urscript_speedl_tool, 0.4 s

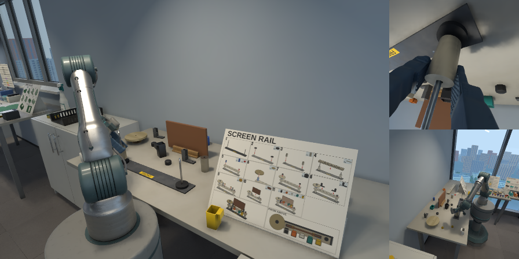R -403 505 1208, 58 81 4, -9 1 100, 36. Base. Camera 588, -2 34 94, 100 7 0

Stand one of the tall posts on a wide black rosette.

speedl(in_tool([0.017, -0.002, 0.022, -0.01, 0.02, 0.01]), a=5)
rq_move(124)
set_base([0.000, 0.000, 0.000])
